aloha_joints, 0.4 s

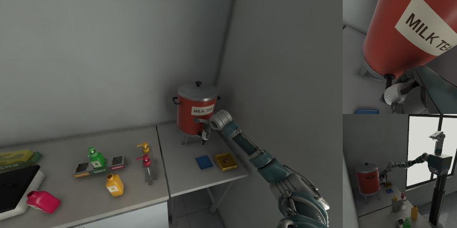R joints 27 54 -17 101 35 -80 41, 568 -379 203, 0 1 -100, 92 -39 -1, 33, tips 14 23 124, 24 72 126, 6 70 125, -9 41 57, -21 40 52. Torso joints 846. Base. Camera 137 -32 723, 78 -22 -58, -28 -96 0
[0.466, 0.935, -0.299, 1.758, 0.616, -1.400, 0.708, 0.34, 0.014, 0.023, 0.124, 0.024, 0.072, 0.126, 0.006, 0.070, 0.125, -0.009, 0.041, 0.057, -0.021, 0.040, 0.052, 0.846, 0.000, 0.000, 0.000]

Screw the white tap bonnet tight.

[0.605, 0.732, -0.379, 1.687, 0.229, -1.837, 1.249, 0.21, 0.014, 0.023, 0.124, 0.024, 0.072, 0.126, 0.006, 0.070, 0.125, -0.009, 0.041, 0.057, -0.021, 0.041, 0.052, 0.846, 0.000, 0.000, 0.001]
